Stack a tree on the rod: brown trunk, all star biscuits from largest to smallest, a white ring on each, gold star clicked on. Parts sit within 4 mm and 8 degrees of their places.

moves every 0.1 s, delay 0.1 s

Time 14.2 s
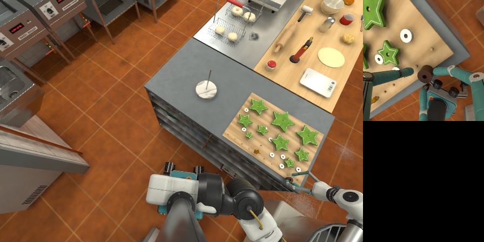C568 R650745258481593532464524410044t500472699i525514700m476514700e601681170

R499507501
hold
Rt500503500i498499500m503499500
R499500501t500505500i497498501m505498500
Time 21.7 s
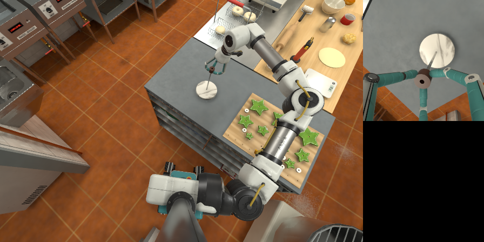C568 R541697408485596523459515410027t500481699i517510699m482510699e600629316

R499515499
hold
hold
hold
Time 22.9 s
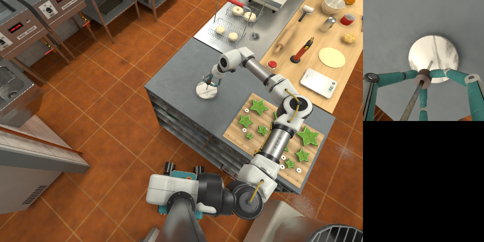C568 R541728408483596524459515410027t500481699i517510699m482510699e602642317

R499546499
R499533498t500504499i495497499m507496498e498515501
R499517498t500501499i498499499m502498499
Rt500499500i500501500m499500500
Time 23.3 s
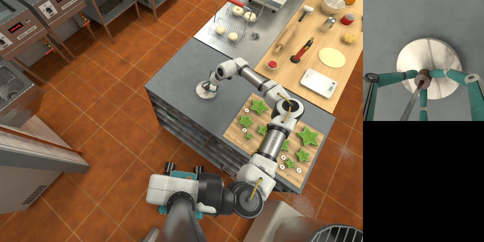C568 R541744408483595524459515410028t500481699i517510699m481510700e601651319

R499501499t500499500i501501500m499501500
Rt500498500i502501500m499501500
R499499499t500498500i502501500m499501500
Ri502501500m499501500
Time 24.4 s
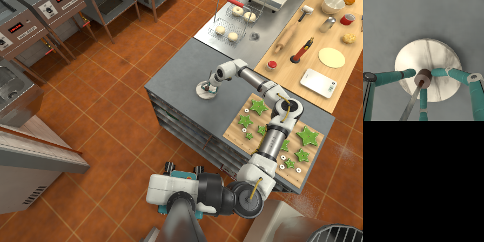C568 R541745408483595524459515410035t500476699i521512699m479512700e601651319

R503476494
R513473480
R526479465
R541487458499498500500
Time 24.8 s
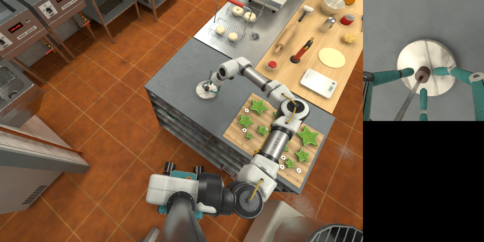C568 R544739404483595525459516410043t500472699i524514699m476514700e604648316

R550491461498497499500t500497500i502501500m497501500
R556495468497495498500t500491500i507504500m493504500
R558496474496494496500t500486500i511507500m489507500
R560496477496494496500t500484500i514508500m486508500
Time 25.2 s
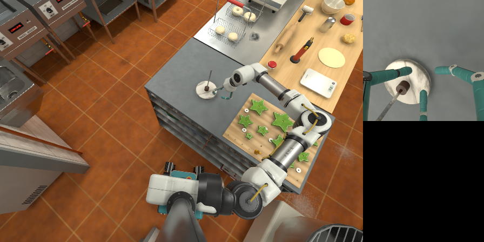C568 R561736392483596522463515408055t500465699i529517700m471517700e618646303

R560496478496494496500t500484500i515508500m485508500e522498471
R561497478496494496500t500484500i515508500m485508500
R561497478496493496500t500484500i514508500m486508500
R561497478496494496500t500490500
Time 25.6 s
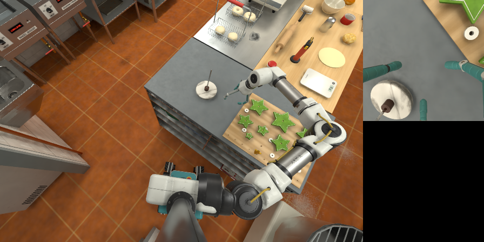C568 R585735383486598516472512405105t500440699i551529700m449529700e627645290

R562496479496494496500i505503500
R562496479496494496500
R562496478496494495500
R561497478497494495500
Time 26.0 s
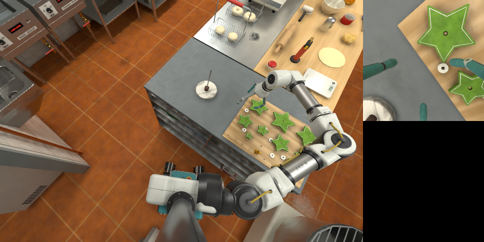C568 R605734377489599511478509403115t500436699i556532700m445531700e631646283

R561497478497494495500
R561497478497494496500
R561497478496493496500
R561497478496493496500
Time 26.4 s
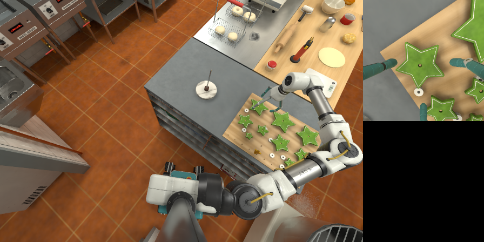C568 R629734368494600506487506401115t500436699i556532700m445531700e635647275

R561497478496494496500e503498493
R560498478496494495500e502497495
R557501480497494495500
R545510484497495496500
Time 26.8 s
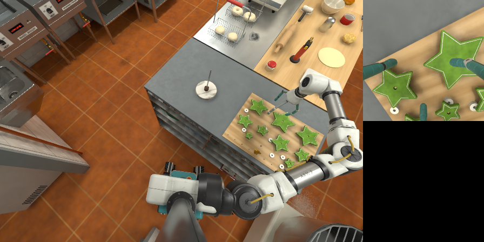C568 R651734361498600502495502400115t500436699i556532700m445531700e635647272

R530517489
R515516493
hold
hold
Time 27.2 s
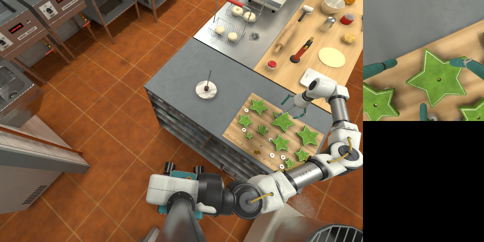C568 R659739358499600500497500400115t500436699i556532700m445531700e635649273

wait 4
R498498499
R498498500
hold
hold
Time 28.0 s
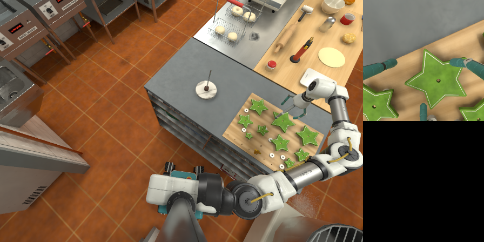C568 R659739358500600500497500400115t500436699i556532700m445531700e635649273

hold
R499508501
R500518503
R500523503
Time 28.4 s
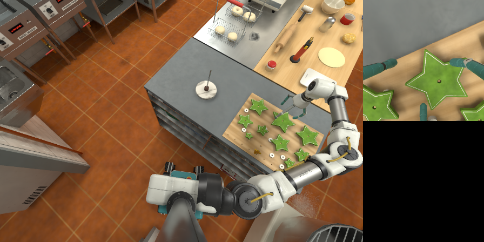C568 R659742359500600500497500400115t500436699i556532700m445531700e635650274

R500520501t500503500i498499499m501499499
R499511498t500505500i496498499m503498499
R498504496t500505500i496498500m504498500
R498500495i496498500m504498500
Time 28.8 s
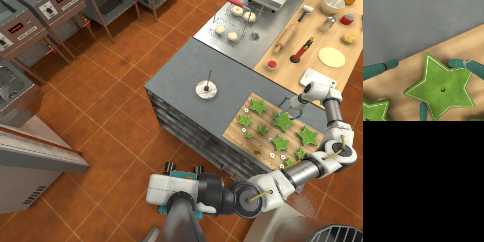C568 R659748359500600500497500400108t500440699i553530699m447530699e634652276

R498499495t500507500i490495500m510495500
Rt500502500i497499500m502499500
Rt500499500i500501500m499501500
hold
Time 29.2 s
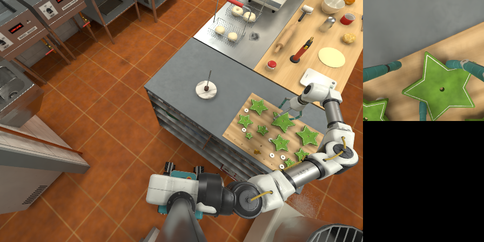C568 R659748358500600500497500400100t500444699i549527699m451527699e634652274

Rt500504500i497499500m503500500
Rt500505500i495498500m505498500
Rt500505500
Rt500505500i499501500m505498500
Rt500505500m501501500
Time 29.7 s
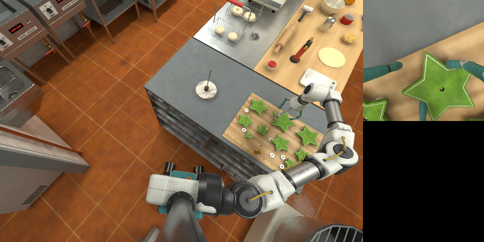C568 R659748358500600500497500400095t500449699i549526699m452526699e634652274

Rt500505500
Rt500505500
Rt500505500
Rt500505500
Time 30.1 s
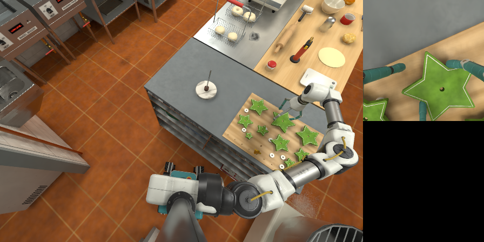C568 R659748358500600500497500400091t500456699i549527699m451526699e634652274

Rt500505500
Rt500505500
Rt500505500
Rt500505500
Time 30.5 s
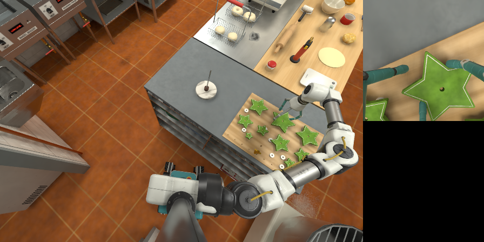C568 R659748358500600500497500400087t500462699i549527699m451526699e635652274

Rt500505500
Rt500505500
Rt500505500
Rt500505500
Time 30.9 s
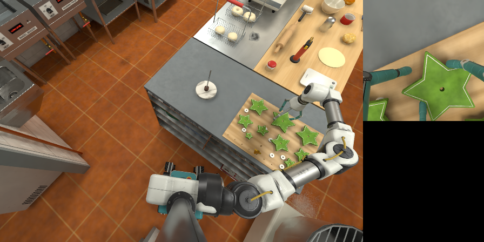C568 R659748358500600500497500400082t500469699i549527699m451526699e635652274

Rt500505500
Rt500505500
Rt500505500
Rt500505500
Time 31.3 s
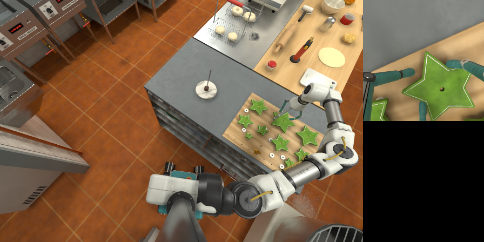C568 R659748358500600500497500400078t500476699i549527699m451526699e635652274

Rt500505500
Rt500505500
Rt500505500
Rt500505500
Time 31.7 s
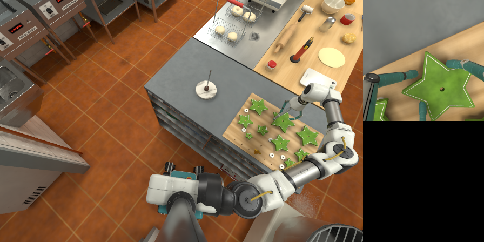C568 R659748358500600500497500400074t500482699i549527699m451526699e635652274

Rt500505500
Rt500505500
Rt500505500
Rt500505500
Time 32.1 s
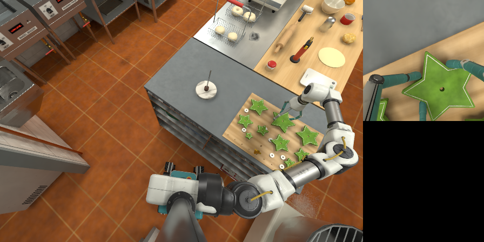C568 R659748358500600500497500400069t500490699i549527699m451526699e635652274

Rt500501500
R499498498t500504498i493497500m507497500
Rt500508497i487494500m513494500
Rt500511496i483492499m517492499
Rt500510496i485493499m516493499
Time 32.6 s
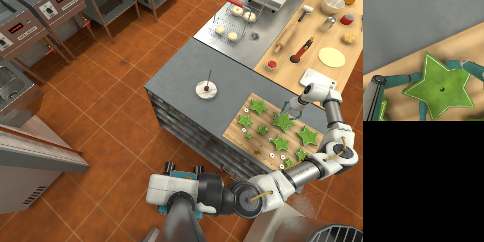C568 R659748358500600500497500400065t500492699i548526699m452526700e635652274

hold
hold
R497486499i486493499
R494473501
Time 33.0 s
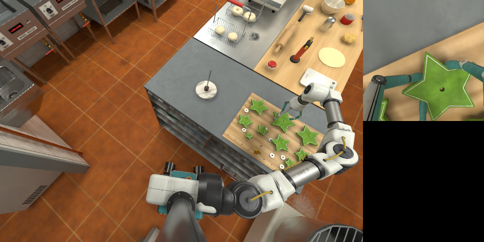C568 R659748358500600500497500400064t500493699i547526699m453525700e635652274

R480463508500504500500
R464461516500507500500t500508497i485492499m515491498
R452463523499510500500e493485516
R449464525499511500500e490483521
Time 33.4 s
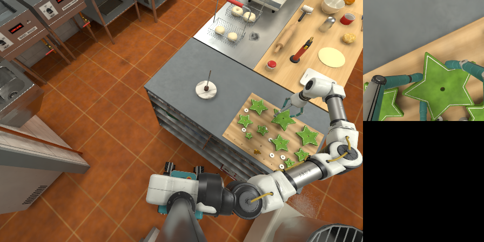C568 R652737362500600500492500400063t500493698i547526699m453526700e634647276

R448464525499512500500
R448464524499512500500
R448464525500512500500
R448464525500511500500
